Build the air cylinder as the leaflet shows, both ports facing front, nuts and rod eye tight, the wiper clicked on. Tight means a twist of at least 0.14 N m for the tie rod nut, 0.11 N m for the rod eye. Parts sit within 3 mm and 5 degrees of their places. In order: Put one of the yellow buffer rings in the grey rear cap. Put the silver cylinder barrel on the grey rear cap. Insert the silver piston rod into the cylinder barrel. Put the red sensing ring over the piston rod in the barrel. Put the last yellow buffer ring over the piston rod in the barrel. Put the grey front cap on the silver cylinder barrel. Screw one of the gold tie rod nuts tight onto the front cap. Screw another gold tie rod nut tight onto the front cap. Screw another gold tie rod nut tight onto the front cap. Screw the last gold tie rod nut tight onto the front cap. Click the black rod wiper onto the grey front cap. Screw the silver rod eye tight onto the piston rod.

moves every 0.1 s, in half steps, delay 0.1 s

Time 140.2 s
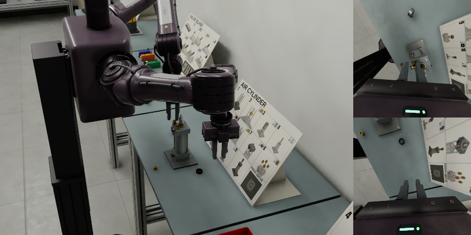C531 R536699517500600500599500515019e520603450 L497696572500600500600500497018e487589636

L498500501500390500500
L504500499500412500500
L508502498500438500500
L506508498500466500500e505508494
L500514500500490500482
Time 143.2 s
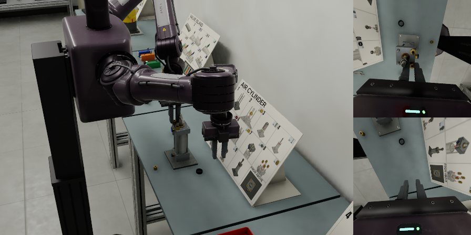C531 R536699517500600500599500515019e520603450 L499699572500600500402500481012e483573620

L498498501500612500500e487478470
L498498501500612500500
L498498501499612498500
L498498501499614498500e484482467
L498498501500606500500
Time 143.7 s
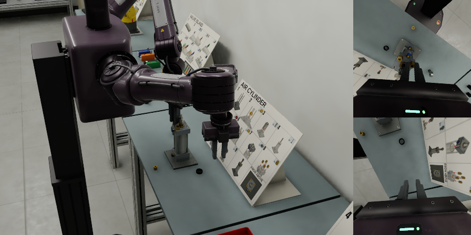C531 R536699517500600500599500515019e520603450 L499699572500600500437500578012e479567612

L498498501500564500500
L498498501500522500500
hold
hold
L498498501500498500514
L498498501500498500506
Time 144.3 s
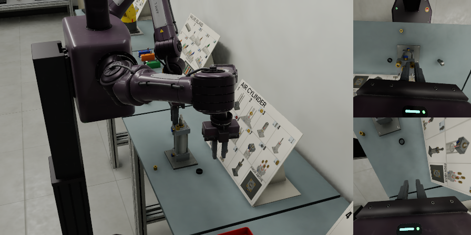C531 R536699517500600500599500515019e520603450 L499699572500600500473500596012e477565607

hold
hold
hold
hold
hold
L495490504
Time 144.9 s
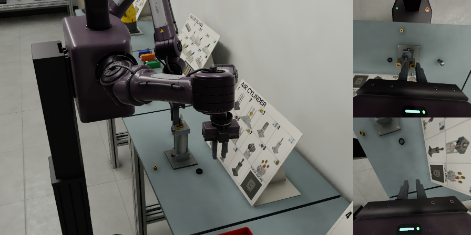C531 R536699517500600500599500515019e520603450 L499699572500600500472500596018e477565607

L493482504499498498500
L491486505499480498500
L489496505500456500500
L490500503501424502500e510510520
L496500501500398500500e514516525
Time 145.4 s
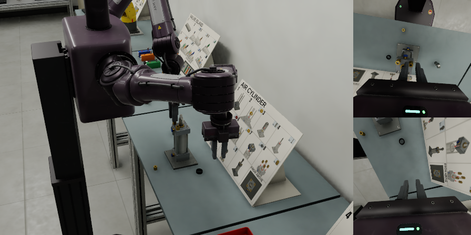C531 R535699517500600500599500515019e520603451 L498696572500600500457500590018e476563610

L498500501500388500500
L496500501498386501500e517520530
L496498501500386500500
L496498501500386500500
L498500501500386500500e512524526
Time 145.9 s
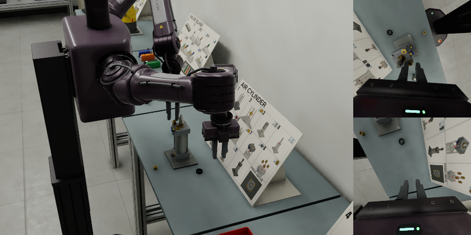C531 R536699517500600500599500515019e520603451 L497696573500600500400500508018e479568618

L499500502500386500500
L498498501500386500500
L496498501500386500500e512522521
L496500501500386500500
L496500501500386500500
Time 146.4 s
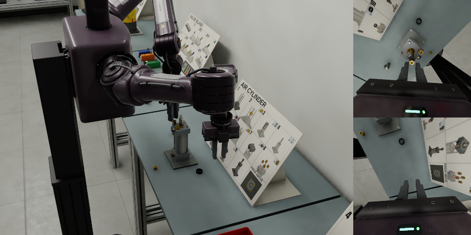C531 R536699517500600500599500515019e520603450 L498696572500600499448499415018e482575626

L498500501500386500500e509524516
L499500502502386499500
L496498501500386500500
L496498501500386500500e509524518
L497500503501386502500
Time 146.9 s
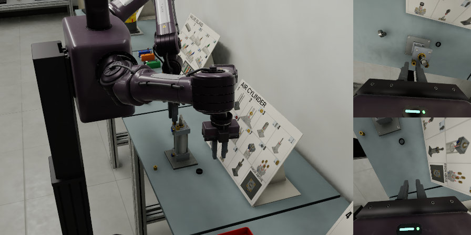C531 R536699517500600500599500515019e520603450 L498696572500600500543500410018e485582631

L498500501500388500500e508524512
L498500501500386500500
L498498501500386500500e506524513
L496498501500386500500
L496500501500390500500e505522511
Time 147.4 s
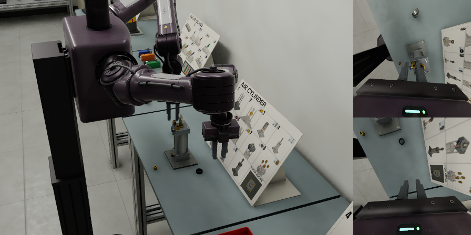C531 R536699517500600500599500515019e520603450 L498696572500600500600500497018e487588635

L502500499500412500500
L507500496500438500500
L505508496500468500500
L500514500500490500482
L496510501
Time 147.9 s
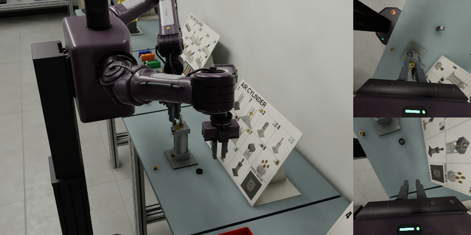C531 R536699517500600500599500515019e520603450 L499697572500600500570500571018e489593636

hold
hold
L499500502500508500500
L499500502500550500500e498486494
L499500502500592500500
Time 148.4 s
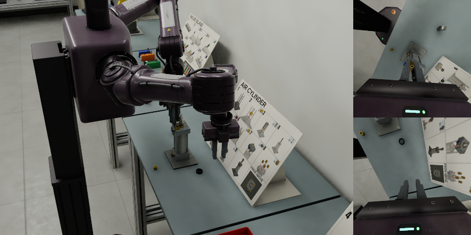C531 R536699517500600500599500515019e520603450 L499698572500600500571500570012e489594636

L499500502500610500500
L499500502499614498500e494474485
L499500502499614498500
L499500502499612498500e493474483
L499500502499614498500
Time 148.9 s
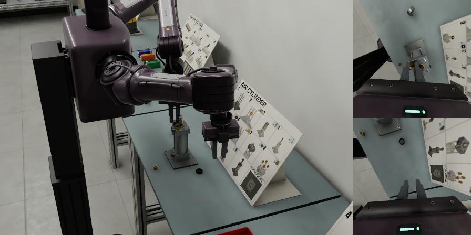C531 R535699517500600500599500515019e520603451 L499698572500600500598500478012e488587633

L499500502499612498500
L499500502499612498500e493474477
L499500502499614498500
L498500501499614498500
L498500501499614498500e491476476
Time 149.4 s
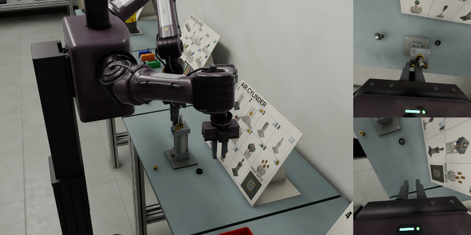C531 R536699517500600500599500515019e520603451 L499699572499600500526500403012e486580628

L498500501499614498500
L498500501499612498500
L498500501499612498500e490476474
L498500501499614498500
L498500501499614498500
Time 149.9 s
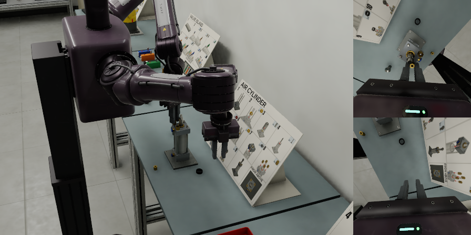C531 R536699517500600500599500515019e520603451 L499699572500600500426500432012e483573621

L498500501500614500500e487478470
L498500501500614500500
L498500501500612500500
L498500501500612500500e488482466
L498500501499614498500
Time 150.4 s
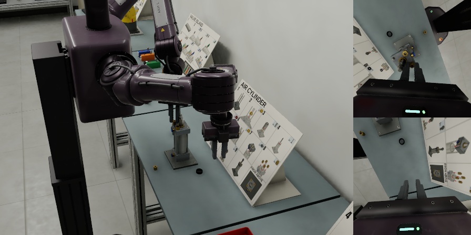C531 R536699517500600500599500515019e520603450 L499699572500600500406500534012e480568613

L498500501499614498500
L498500501500606500500e488486466
L498500501500564500500
L498500501500522500500
hold
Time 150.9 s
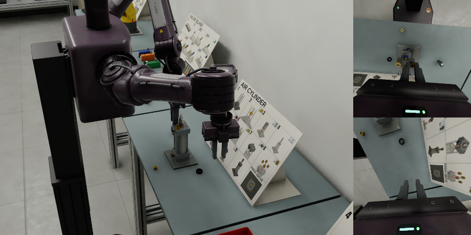C531 R536699517500600500599500515019e520603451 L499699572500600500471500596012e476563605

hold
L498500501500498500515
L498500501500498500506
hold
hold
hold
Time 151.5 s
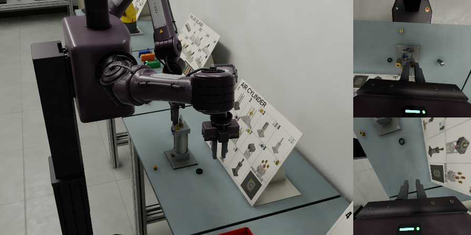C531 R536699517500600500599500515019e520603451 L499699572500600500473500596012e476563604

hold
L496498501
L495490504
L493482504499498498500
L491486505499480498500
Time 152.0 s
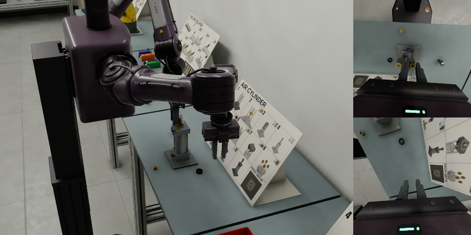C531 R536699517500600500599500515019e520603450 L499698572500600500472500596018e475563605

L487496506500456500500
L490500503501424502500
L496500501500398500500e516514527
L499500502500388500500
L496500501500386500500
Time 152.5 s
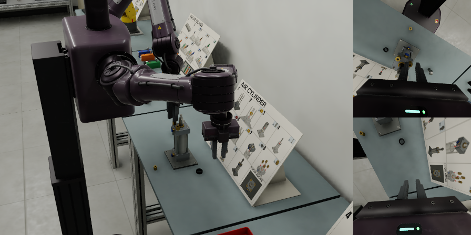C531 R536699517500600500599500515019e520603451 L497696572500600500426500567018e476564611

L498498501500386500500e515520529
L498498501500386500500
L496500501500386500500e512520526
L496500501500386500500
L496498501500386500500
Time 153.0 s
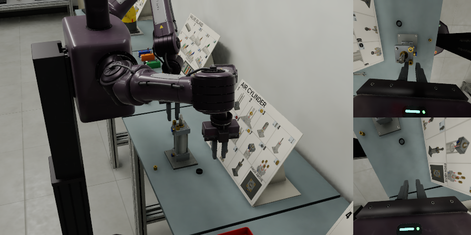C531 R536699517500600500599500515019e520603450 L497696572500600500407500464018e480569619

L498498501500386500500e513522523
L499500502500386500500
L498500501500386500500
L496500501500386500500e512524519
L496498501500386500500
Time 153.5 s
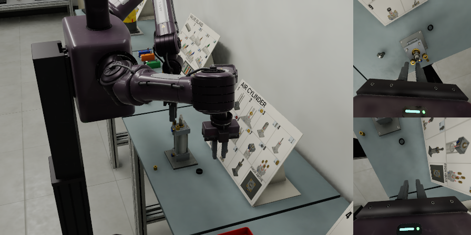C531 R536699517500600500599500515019e520603450 L498696573500600499489499401018e483576627

L496500501500386500500
L498500501500386500500e508524514
L498500501500386500500
L498498501500386500500
L496498501501386502500e508524514
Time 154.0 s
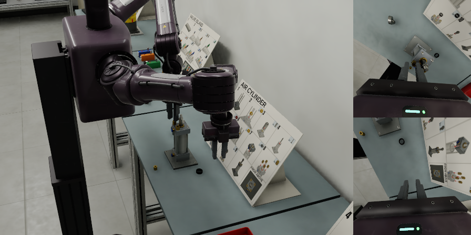C531 R536699517500600500599500515019e520603450 L498696573500600499577500437018e485582632

L496500501501386502500
L496500501500386500500e507524510
L498500501500390500500
L504498499500412500500
L508500498500438500500
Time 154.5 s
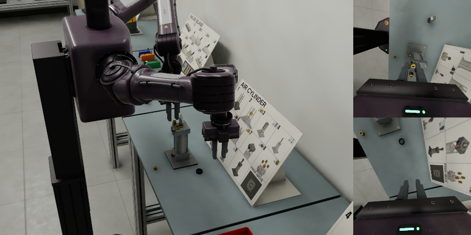C531 R536699517500600500599500515019e520603450 L497696572500600499587500549018e487589636

L503508497500468500500
L499514498500490500482e506506492
L496510501
hold
hold
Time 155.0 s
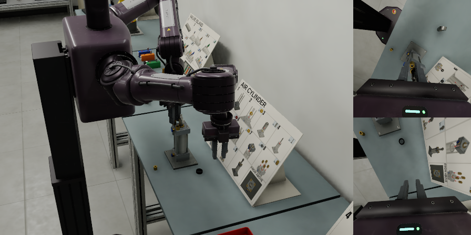C531 R536699517500600500599500515019e520603450 L499699572500600500569500572018e489592635

hold
hold
L498500501500508500500
L498500501500550500500
L498500501500592500500e497480488
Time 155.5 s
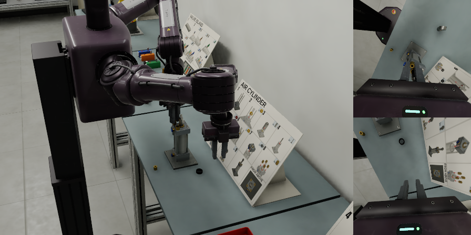C531 R536699517500600500599500515019e520603450 L499699572500600500571500570012e489592635

L498500501500610500500
L498500501499614498500e494476485
L499500502499614498500
L499500502499612498500e492474481
L499500502499612498500
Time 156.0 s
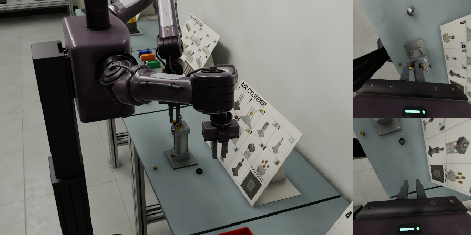C531 R536699517500600500599500515019e520603450 L499699572500600499597500478012e487586632

L498500501499614498500
L498500501499614498500e493476477
L498500501499614498500
L498500501499614498500
L498500501499612498500e490476474
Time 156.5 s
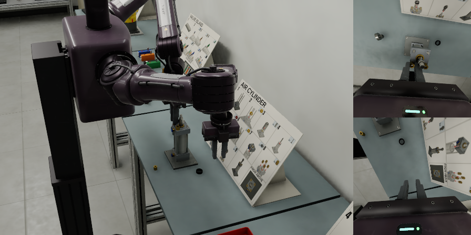C531 R536699517500600500599500515019e520603451 L499699572499600500526500403012e485578626

L498500501499612498500
L498500501499614498500
L498500501499614498500e490478472
L498500501499612498500
L498500501499612498500
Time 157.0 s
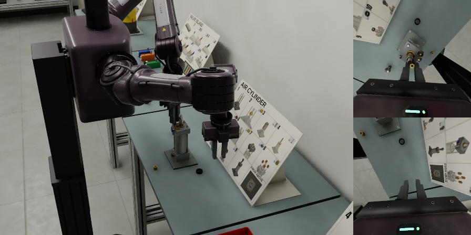C531 R535699517500600500599500515019e520603450 L499699572500600500434500425012e482572619

L498500501500614500500e489480468
L498500501500614500500
L498500501500614500500
L498500501500614500500e486484465
L498500501499614498500e495492483
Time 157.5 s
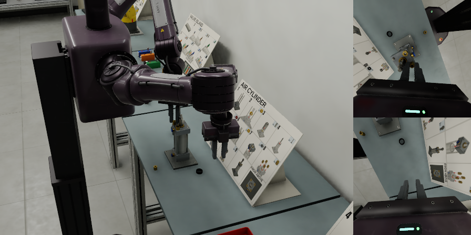C531 R536699517500600500599500515019e520603451 L499699572500600500406500534012e479566611

L498500501499614498500
L498500501500604500500
L498500501500564500500
L498500501500522500500
hold
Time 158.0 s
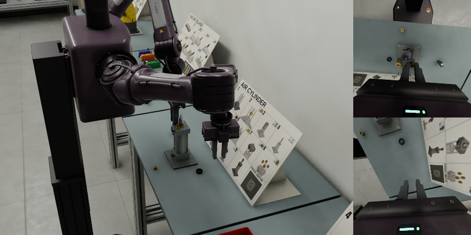C531 R536699517500600500599500515019e520603451 L499699572500600500469500595012e476563605

hold
L498500501500500500514
L498500501500500500506
hold
hold
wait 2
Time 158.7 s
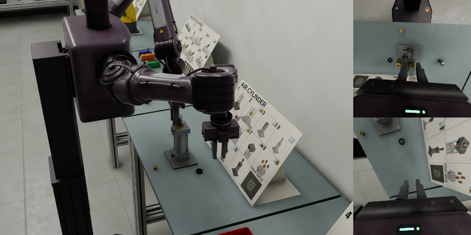C531 R536699517500600500599500515019e520603451 L499699572500600500473500596018e476564605

L497498503
L495490504
L492482502500496500500
L490486503500478500500
L489496505500456500500
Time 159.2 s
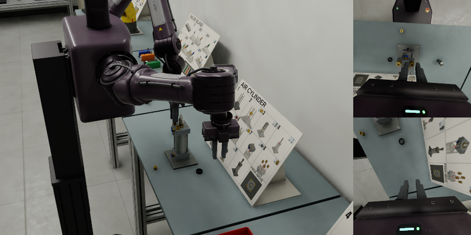C531 R536699517500600500599500515019e520603451 L499697572500600500469500595018e475562606

L491500505500424500500
L497500503500398500500
L499500502500388500500e515518531
L498498501500388500500
L496498501500386500500
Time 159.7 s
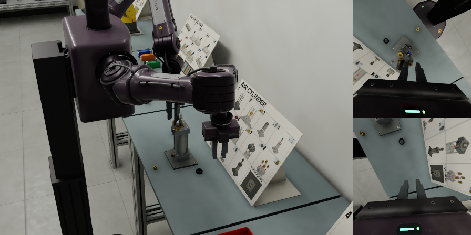C531 R536699517500600500599500515019e520603451 L498697573500600500408500540018e477565613

L496500499500386500500e514522527
L496500501500386500500
L498498501500386500500
L497500503500386500500e513522523
L497500503500386500500
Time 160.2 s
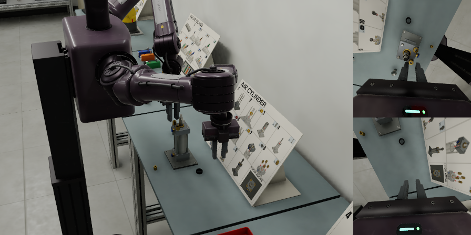C531 R536699517500600500599500515019e520603450 L497696572500600499423499436018e481571622

L496500501502386499500
L498498501502386499500e511524518
L498498501500386500500
L496500501500386500500e510524520
L496500501500386500500
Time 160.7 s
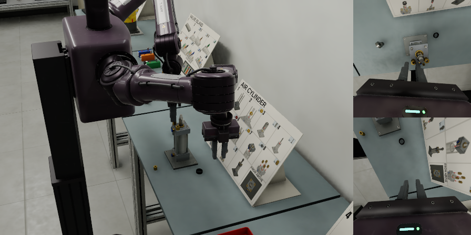C531 R536699517500600500599500515019e520603450 L497696572500600500511500401018e484578628

L498498501500386500500e509524516
L498498501500386500500
L498500501500386500500e508524514
L498500501500386500500
L496500501500386500500
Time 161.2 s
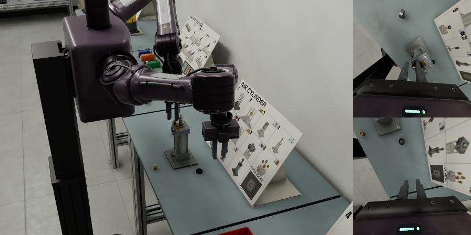C531 R536699517500600500599500515019e520603450 L498696572500600500597500475018e486584633

L496500501500386500500e506524513
L499500502500390500500
L502498499500412500500
L505500496500438500500e506512500
L505508496500468500500
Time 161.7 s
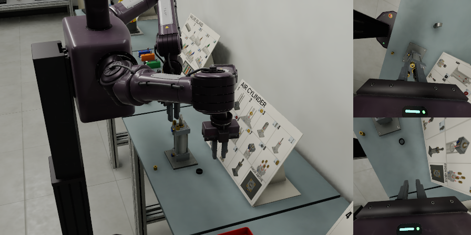C531 R536699517500600500599500515019e520603450 L498696572500600500576500565018e488591636

L499514498500490500482
L496510501
hold
hold
hold
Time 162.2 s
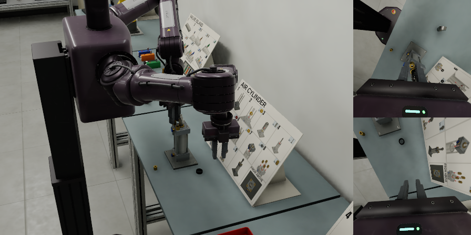C531 R536699517500600500599500515019e520603450 L499699572500600500570500572013e489593636

hold
L498498501500508500500
L498498501500548500500
L498500501500590500500e497480488
L498500501500610500500
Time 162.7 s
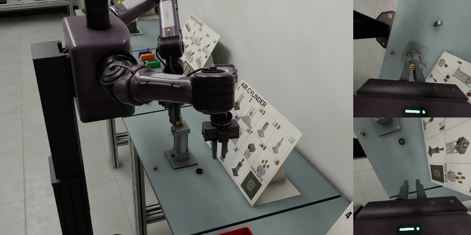C531 R536699517500600500599500515019e520603450 L499699572500600500586500552012e489592635

L498500501500614500500e496476485
L498500501499614498500
L498500501499612498500e493474483
L498500501500612500500
L498500501500614500500
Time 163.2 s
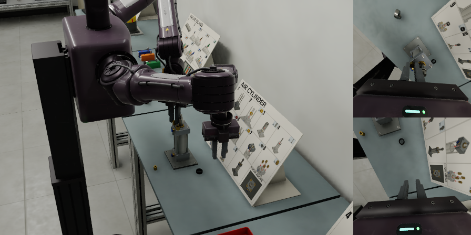C531 R536699517500600500599500515019e520603450 L499699572500600500585500448012e487585631

L498500501499614498500e492474479
L498500501499614498500
L498500501499614498500
L498498501500612500500e489476478
L498498501500612500500
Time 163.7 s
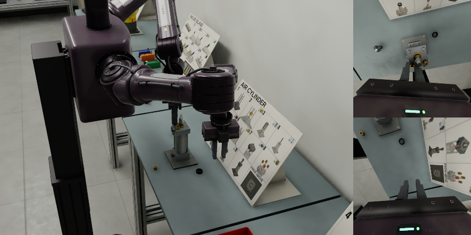C531 R536699517500600500599500515019e520603450 L499699572500600500493500400012e485578626

L498500501499614498500e490474474
L498500501499614498500
L498500501500612500500
L498500501500612500500e488478472
L498500501500614500500
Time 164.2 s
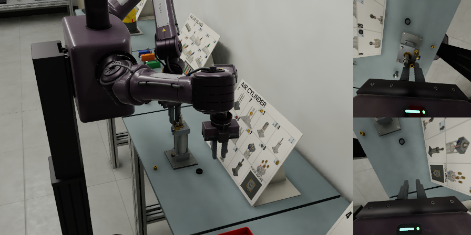C531 R535699517500600500599500515019e520603450 L499699572500600500409500459012e482572618

L498500501500614500500
L498500501499614498500e487480468
L498500501499614498500
L498500501500612500500
L498500501500612500500e497496490
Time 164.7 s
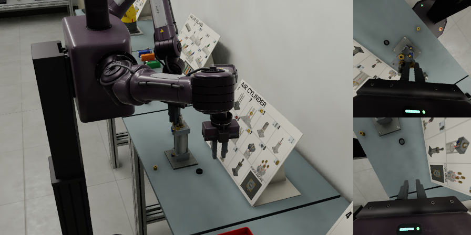C531 R536699517500600500599500515019e520603451 L499699572500600500422500563012e478566609

L498500501500606500500
L498500501500566500500
hold
hold
hold
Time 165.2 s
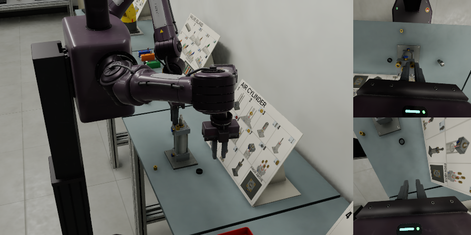C531 R536699517500600500599500515019e520603451 L499699572500600500472500596012e477564606

L498500501500502500515
L498500501500502500506
hold
L498500501499500498500
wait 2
L497494503
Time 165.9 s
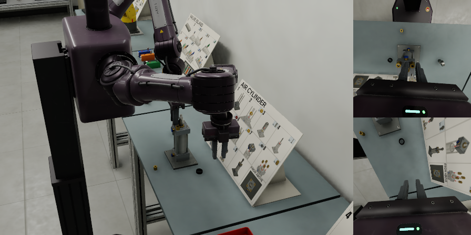C531 R536699517500600500599500515019e520603450 L499699572500600500473500596018e477564606

L495484504
L491484505500488500500
L489492505500468500500
L491498505500442500500
L495500504500418500500
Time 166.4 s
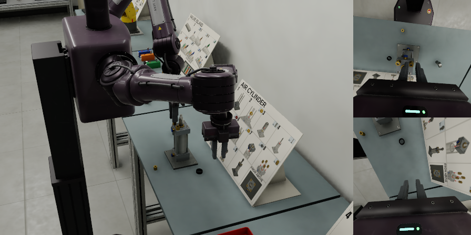C531 R535699517500600500599500515019e520603451 L498697572500600500462500592018e475563609

L496500501500404500500
L498498501500398500500e514516525
L498498501500398500500
L496500499500400500500
L496500501500400500500e511518524
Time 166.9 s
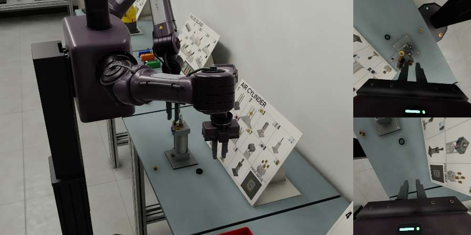C531 R536699517500600500599500515019e520603451 L498697572500600500404500528018e479567616

L496498501500398500500
L496498501500398500500
L498500501500398500500e512520521
L499500502500398500500
L498500501499398498500
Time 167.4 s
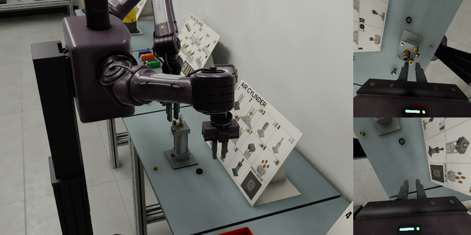C531 R536699517500600500599500515019e520603450 L497697572499600500423500436018e482573623

L496498501499398498500e509520518
L496498501500400500500
L500500500500410500500
L503502495500428500500
L503508495500454500500e510514497
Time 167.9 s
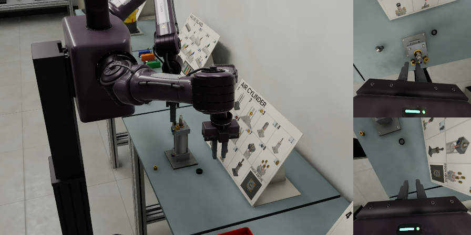C531 R536699517500600500599500515019e520603450 L498697572500600500507500400018e484578628

L499518498500480500500
L496520501
L496514501
L498506501500502500482
hold
